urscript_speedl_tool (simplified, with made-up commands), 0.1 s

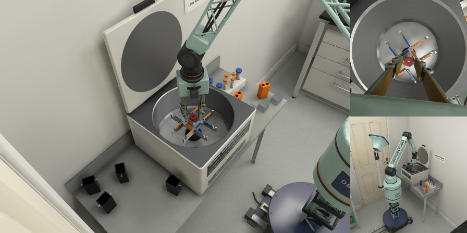R 21 931 783, 0 100 0, 99 0 11, 46. Base. Camera 1167, -5 77 64, 100 6 0

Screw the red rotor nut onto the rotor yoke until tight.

speedl(in_tool([0.000, 0.000, 0.000, -0.01, 0.00, -0.04]), a=5)
rq_move(189)
set_base([0.000, 0.000, 0.00])
